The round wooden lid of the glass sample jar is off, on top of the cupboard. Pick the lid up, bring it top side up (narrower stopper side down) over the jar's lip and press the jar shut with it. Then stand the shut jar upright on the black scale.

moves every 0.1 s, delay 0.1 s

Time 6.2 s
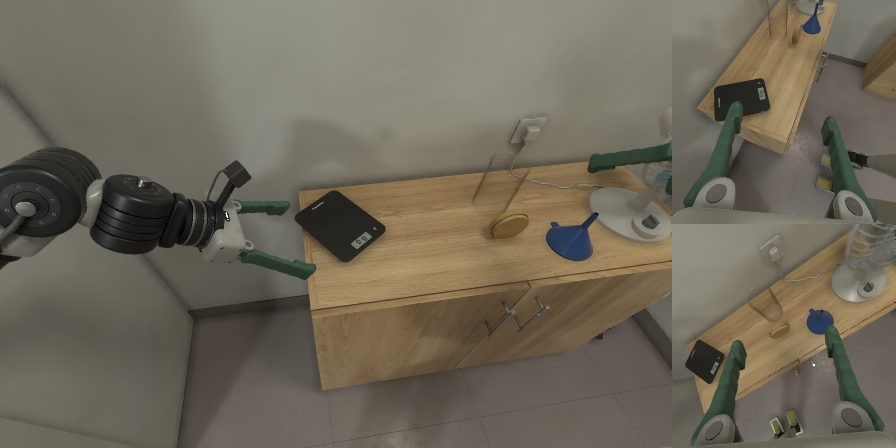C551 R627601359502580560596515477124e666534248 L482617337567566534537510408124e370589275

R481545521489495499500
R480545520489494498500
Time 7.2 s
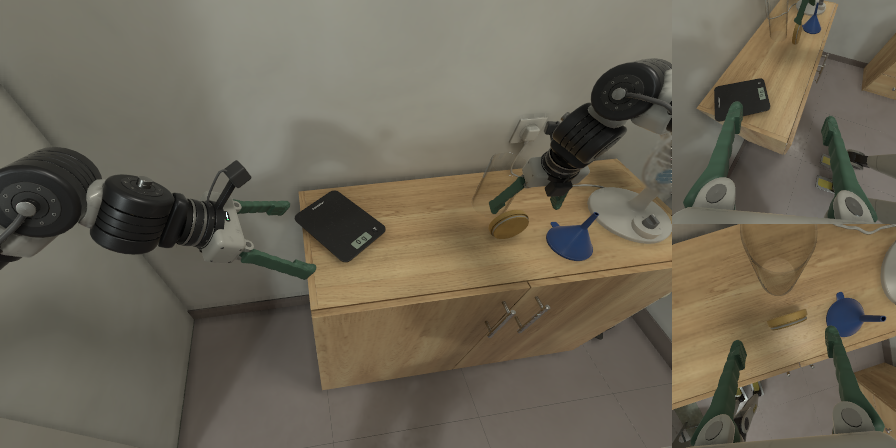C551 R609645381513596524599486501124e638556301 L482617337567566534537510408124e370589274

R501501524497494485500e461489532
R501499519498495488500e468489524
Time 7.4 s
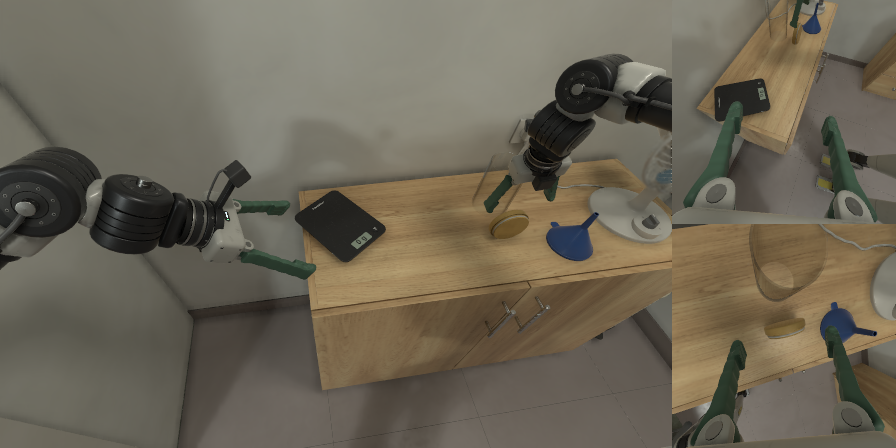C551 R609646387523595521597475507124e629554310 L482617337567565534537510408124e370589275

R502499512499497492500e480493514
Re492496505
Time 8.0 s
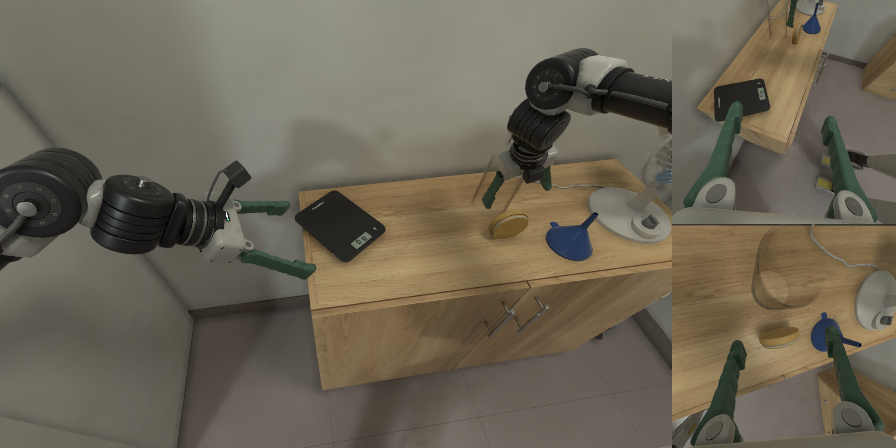C551 R610646391531593521593466511124e620551317 L482617337567565534537510408124e370589275

R502512501500499500500
R505525501
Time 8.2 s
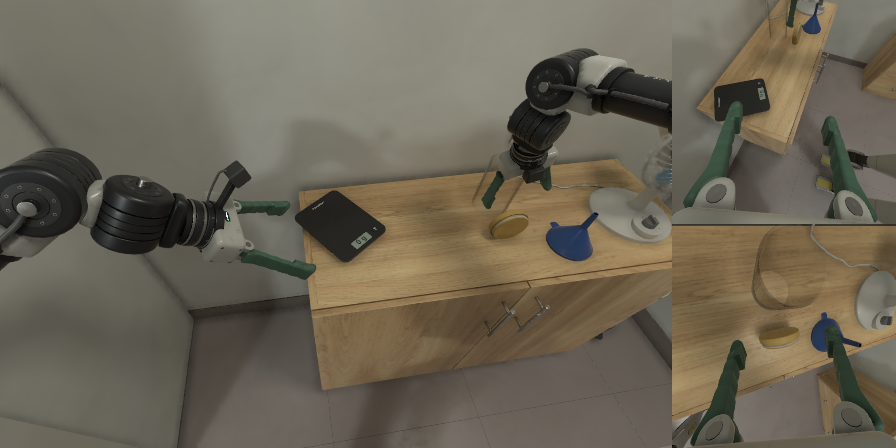C551 R610646391531593521593466511124e620551317 L482617337567565534537510408124e370589274

R507534500500499500500
R507535502
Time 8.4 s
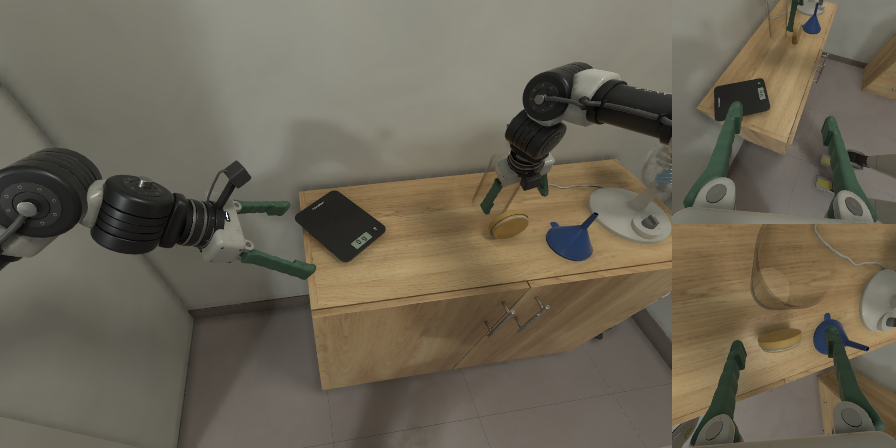C551 R611653391531593521593466512124e619554317 L482617337567565534537510408124e370589275

R506532501500499500500
R505527501
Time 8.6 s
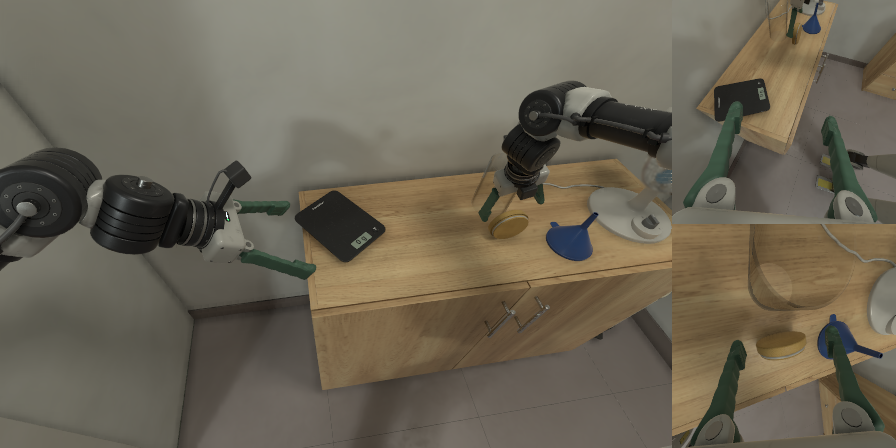C551 R613661392531593521593466512124e618558317 L482617337567566534537510408124e370589274

R505524501501499500500
R505524501
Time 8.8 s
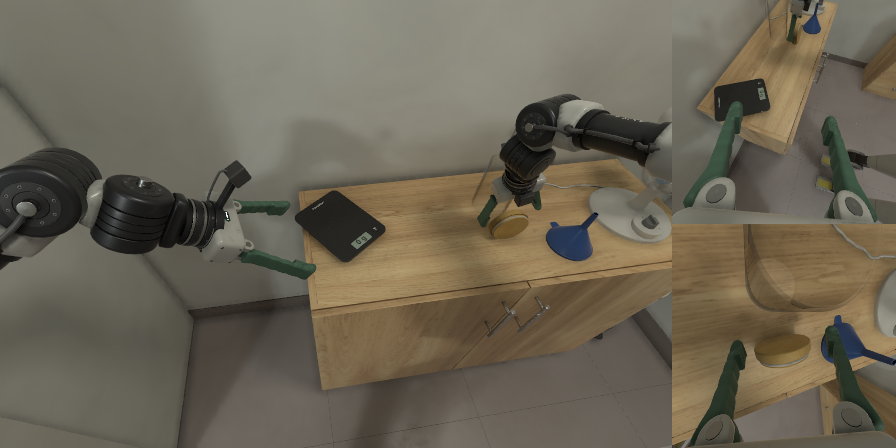C551 R614667392531593521593466513124e617561317 L482617337567565534537510408124e370589275

R504520501
R502515501
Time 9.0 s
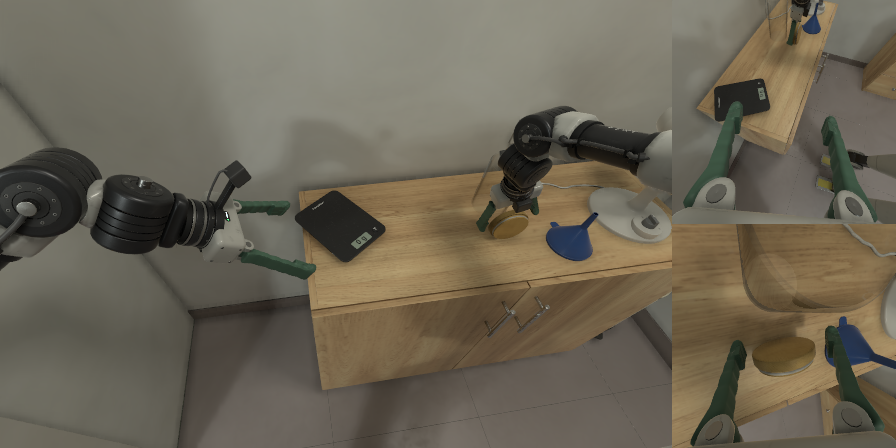C551 R615672392531593522593466513124e616563317 L482617337567565534537510408124e370589275

R501507501
hold
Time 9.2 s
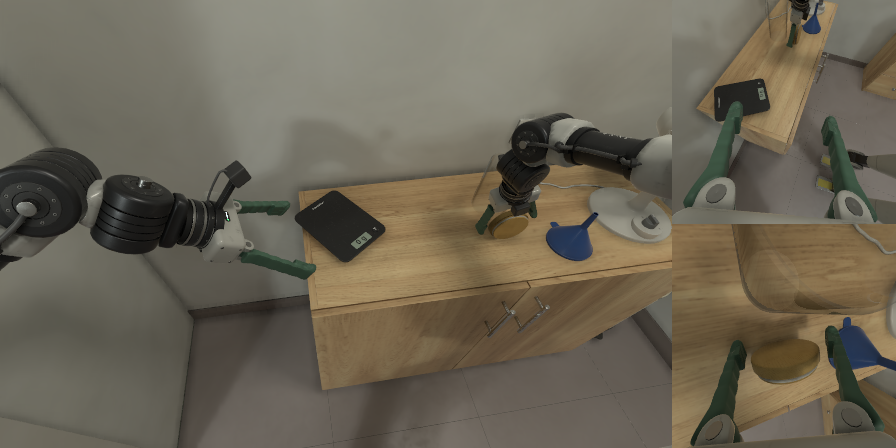C551 R615674392531593522593466513124e615565316 L482617337567565534537510408124e370589274

hold
R500500500500500500460
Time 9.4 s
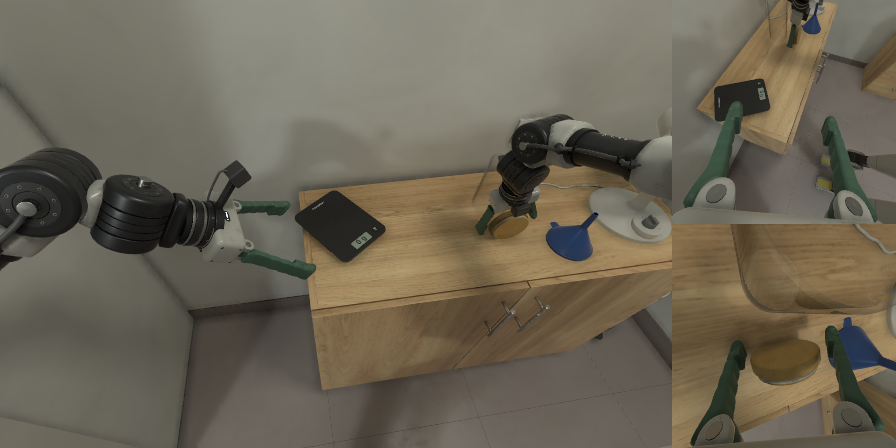C551 R615674392531593522593466513124e615566316 L482617337567565534537510408124e370589275

R500500500500500500460
R500500500500500500460
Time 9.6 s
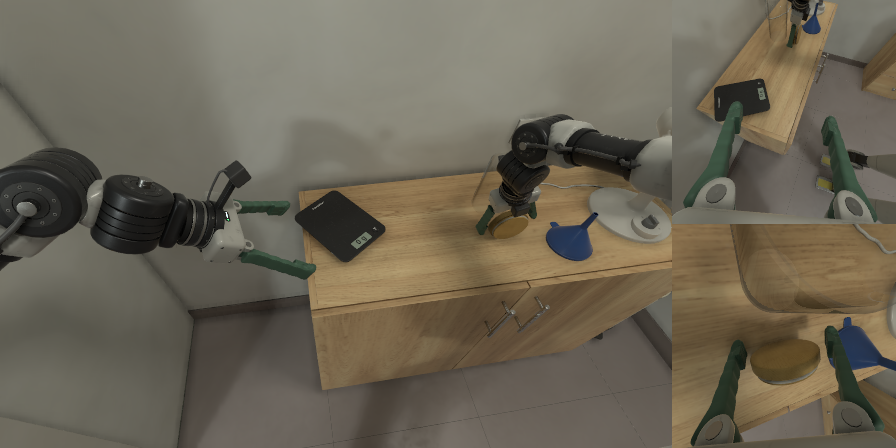C551 R615674392531593522593466513118e615566317 L482617337567565534537510408124e370589275

R500500500500500500460
R500500500500500500460
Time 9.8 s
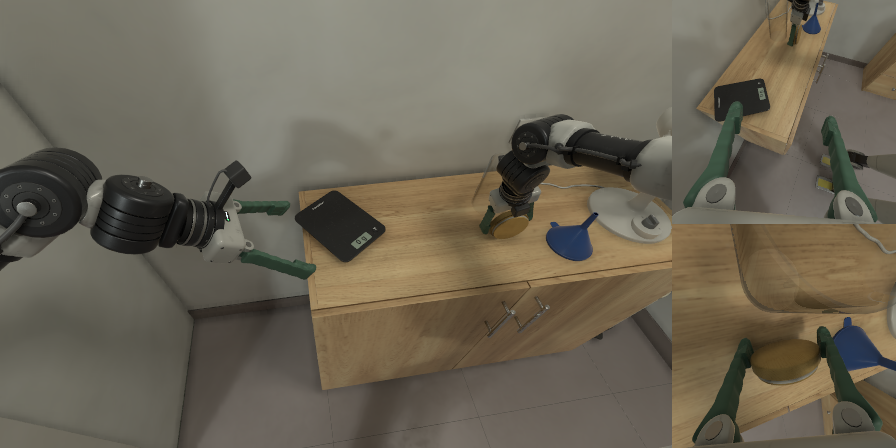C551 R616674392531593522593466513101e615566316 L482617337567565534537510408124e370589274

R500500500500500500490
R500500500500500500490
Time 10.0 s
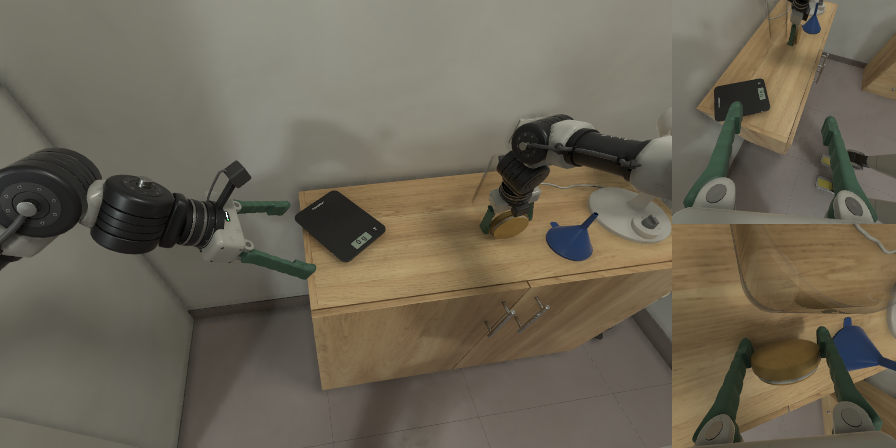C551 R615674392531593522593466513100e615566316 L482617337567565534537510408124e370589275

R500500500500500500490
hold
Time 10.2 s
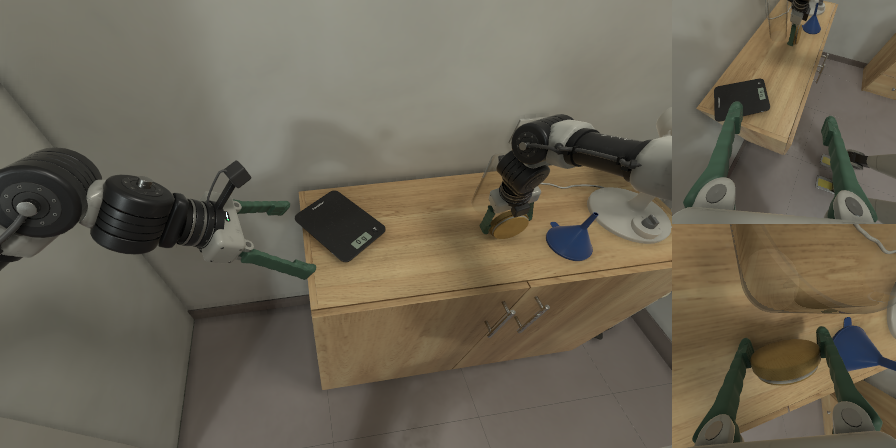C551 R615674392531593522593466513100e615566316 L482617337567565534537510408124e370589275

hold
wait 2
R499482499504500501500
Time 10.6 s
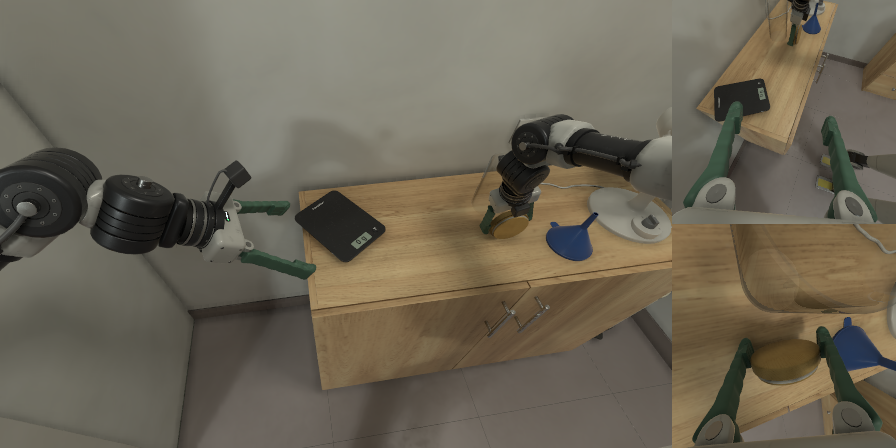C551 R615674392531593522593466513099e615566316 L482617337567565534537510408124e370589275

R499465499508500502500
R501458499512500503500
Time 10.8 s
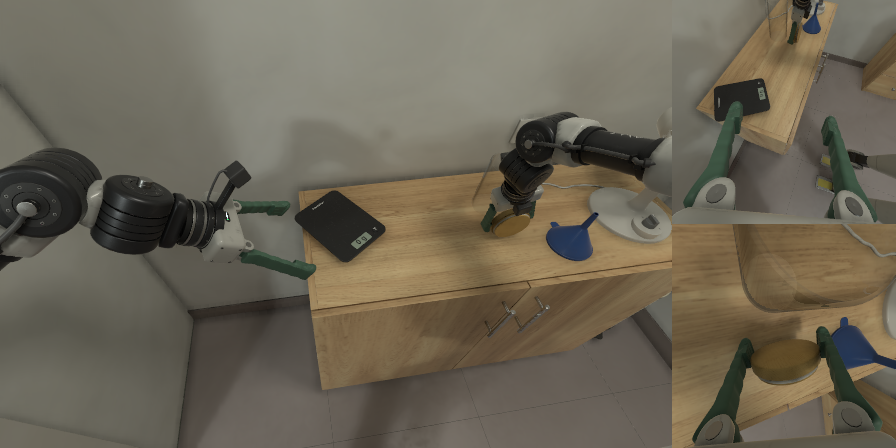C551 R615669392531592526593466512099e618564315 L482617337567565534537510408124e370589274

R501462498515499503500
R500466499518499504500
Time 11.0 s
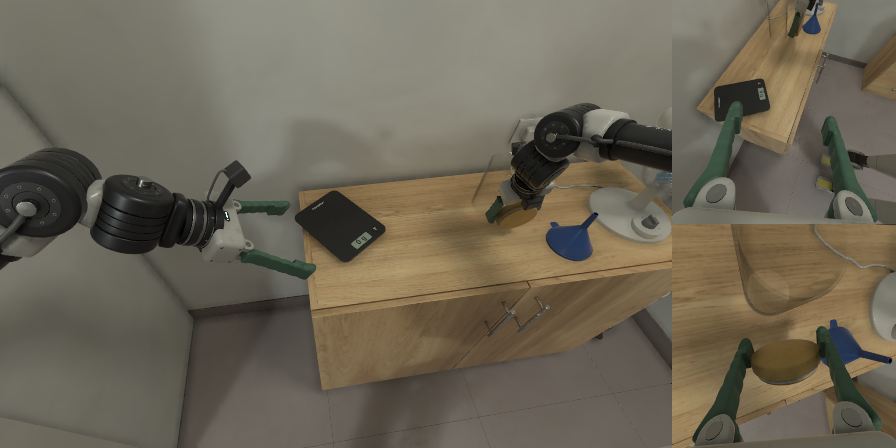C551 R615661392529589535594466509099e627560311 L481617337567565534537510408124e370589275

R499469499519499504500
R499471499518499504500
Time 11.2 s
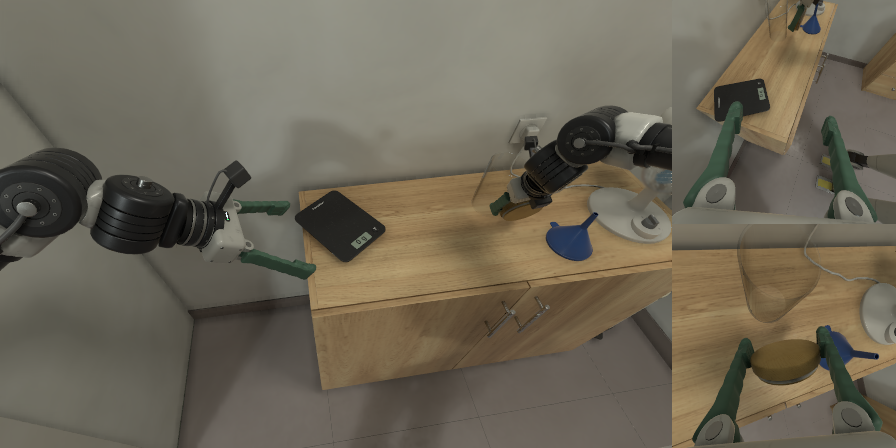C551 R615653392526584547595468504099e636557304 L482617337567565534537510408124e370589275

R500472499518499504500
R500473500519499504500e526492469
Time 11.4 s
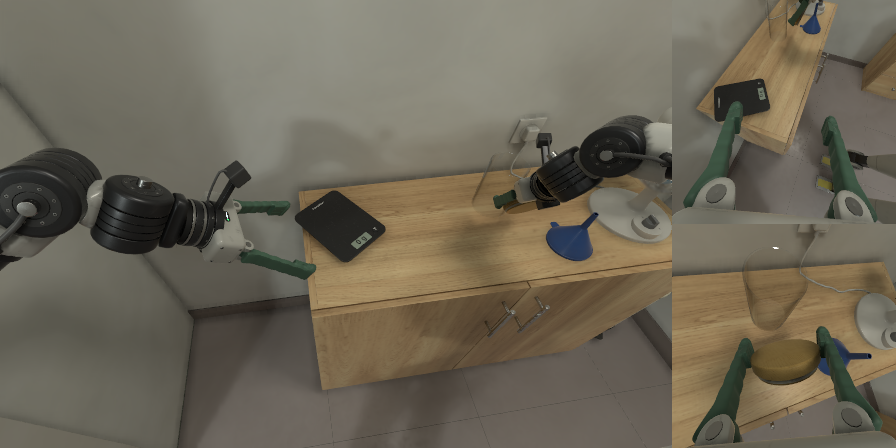C551 R615647392524578558595470501099e643555297 L482617337567565534537510408124e370589274

R499474501519499504500
R499476504518498504500
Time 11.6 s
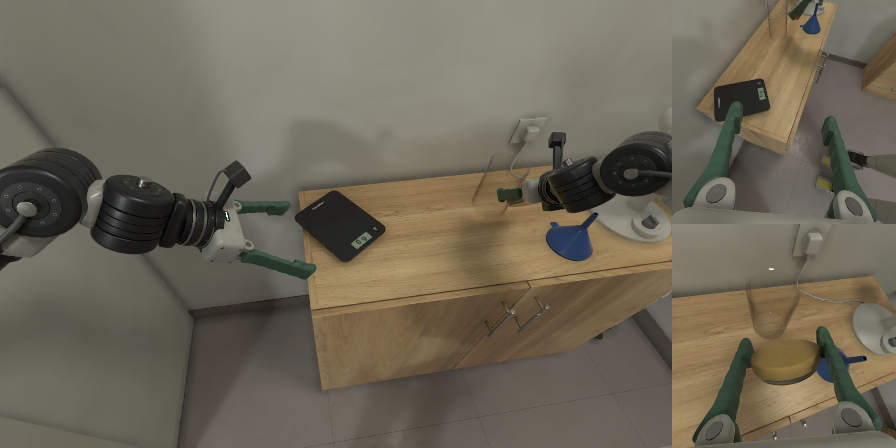C551 R615641392521569569596473497099e648554291 L482617337567565534537510408124e370589275

R499480505518498503500e514506476
R500483506517499503500e509510482
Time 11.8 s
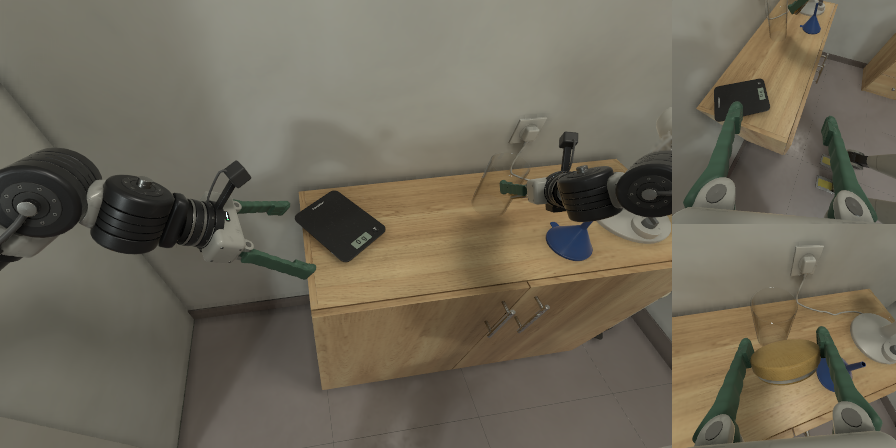C551 R615636393519560577597476495099e652553285 L482617337567565534537510408124e370589275

R500483507517499503500e505510488
R500483508517499503500e502513491
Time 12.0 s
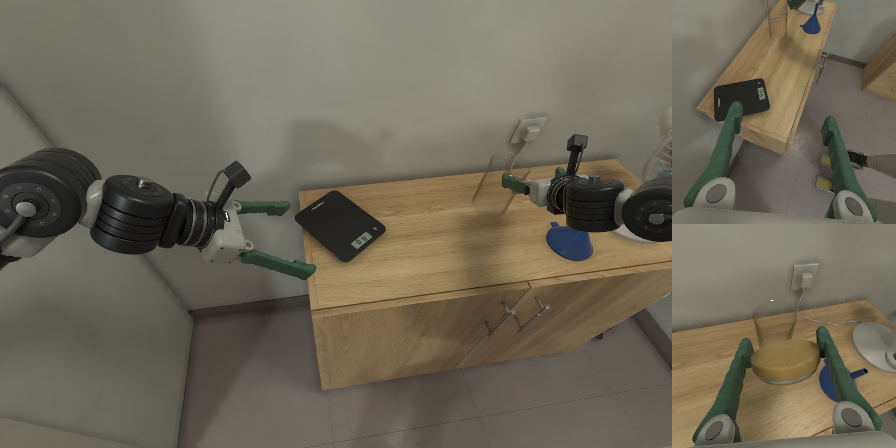C551 R615632394518551584597479492099e654555281 L482617337567565534537510408124e370589274

R500483508518499503500e499519494
R500484510518499503500e495523498
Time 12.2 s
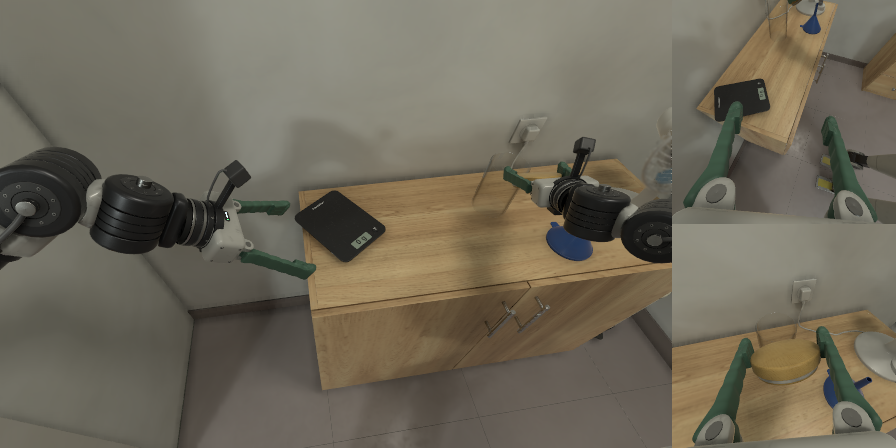C551 R615629395516541590598482491099e655557279 L482617337567565534537510408124e370589275

R500488515519499503500
R499493521520499504500
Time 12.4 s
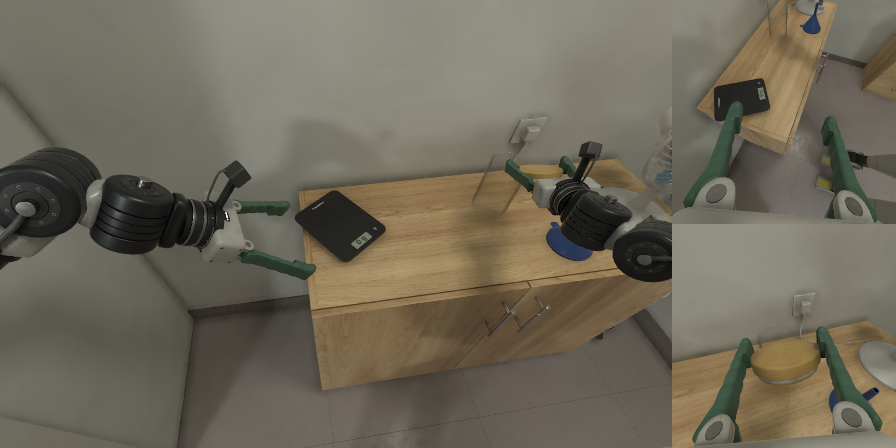C551 R615625397514529595598486490099e654562278 L482617337567565534537510408124e370589275

R499501527520499504500
R499505531519500503500
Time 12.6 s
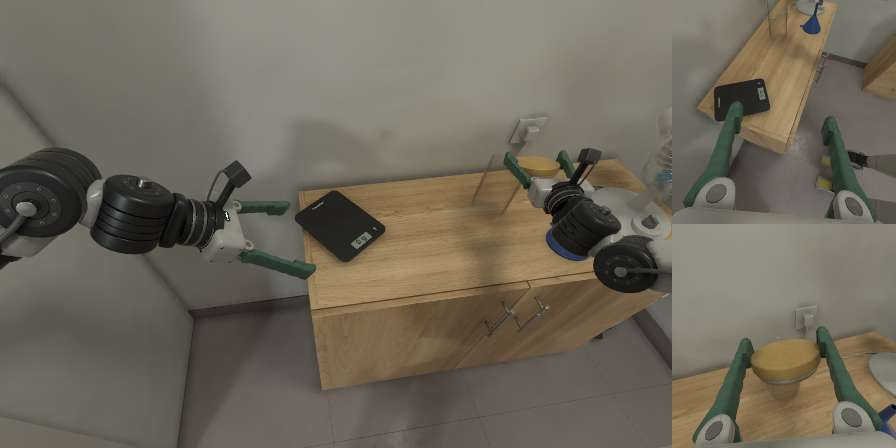C551 R615624402513516598599490489099e651567281 L482617337567565534537510408124e370589275

R498505531518500503500
R498504529517500503500e462541517
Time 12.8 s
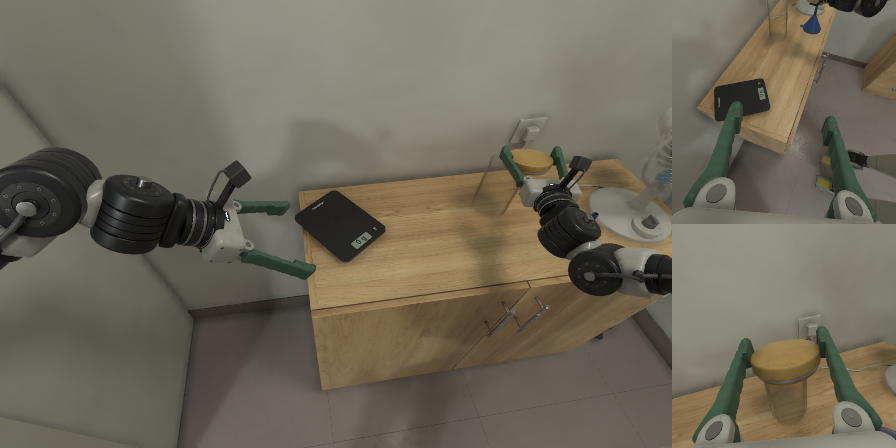C551 R615626409512502599599494488099e644576285 L482617337567566534537510408124e370589274

R499504524514500503500e463538513
R499505520511500502500
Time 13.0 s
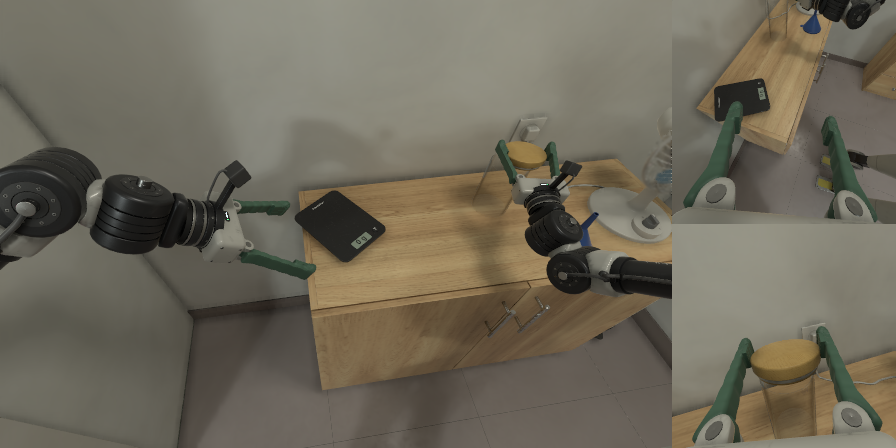C551 R615626415512491599599497488099e636584289 L482617337567566534537510408124e370589274

R499502513507500501500
hold
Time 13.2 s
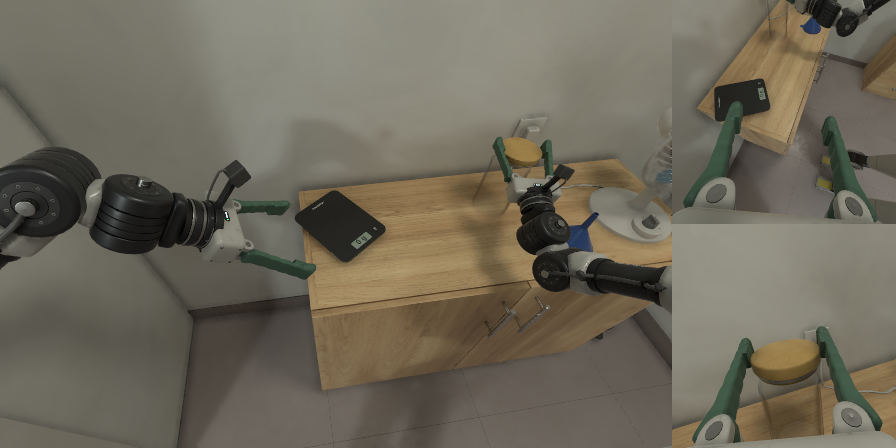C551 R615627419512483598599499488099e629591291 L482617337567565534537510408124e370589275

hold
hold
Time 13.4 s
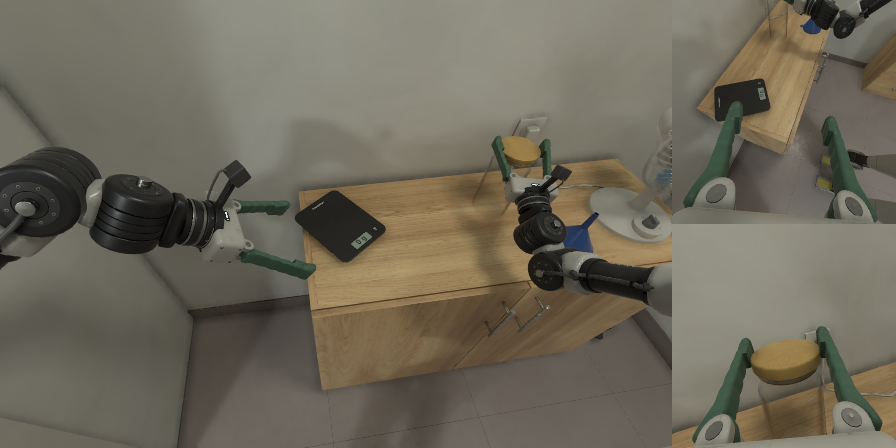C551 R615627419512482598599500488099e626593292 L482617337567565534537510408124e370589274

R500501500
R500503502
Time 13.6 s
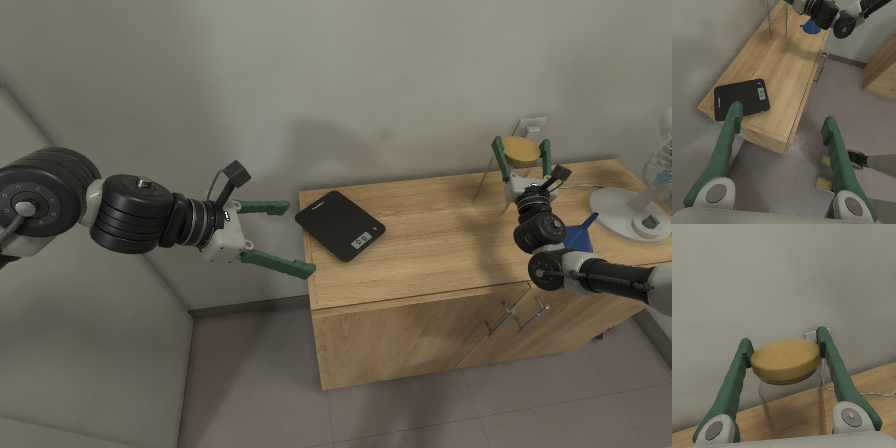C551 R615627419512482598599500488099e626593293 L482617337567565534537510408124e370589275

R499505503499500501500
R499505504
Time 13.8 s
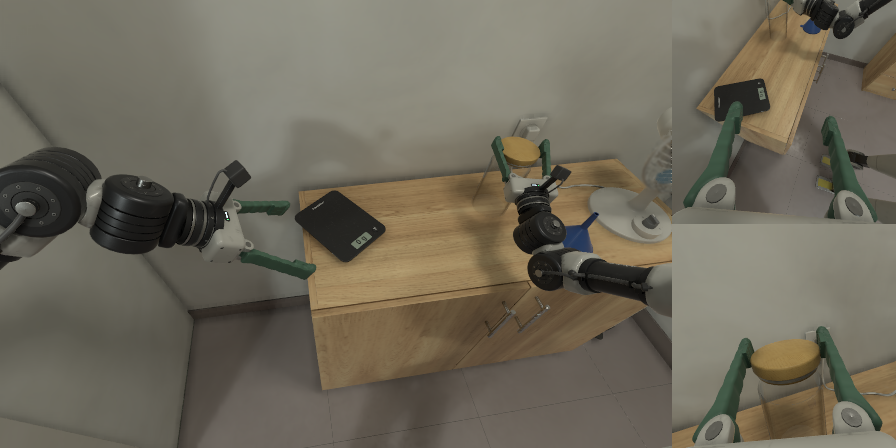C551 R615628420512483598599500488099e626593293 L482617337567565534537510408124e370589275

R499505503
R500506501
